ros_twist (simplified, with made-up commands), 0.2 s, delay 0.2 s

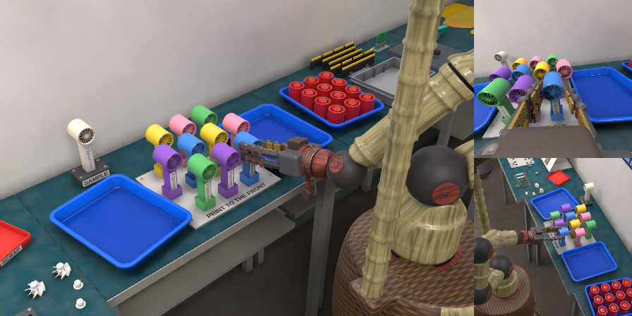R 372 236 921, 93 25 -28, 23 -97 -9, 47. Base. Camera -565 781 1660, 72 -38 -58, -47 -88 -1

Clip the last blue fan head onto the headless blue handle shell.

twist: {linear: {x: 0.000, y: -0.002, z: 0.030}, angular: {x: -0.01, y: -0.03, z: 0.00}}
gripper: {position: 0.038}
cmd_vel: {linear: {x: 0.000, y: 0.000}, angular: {z: 0.00}}
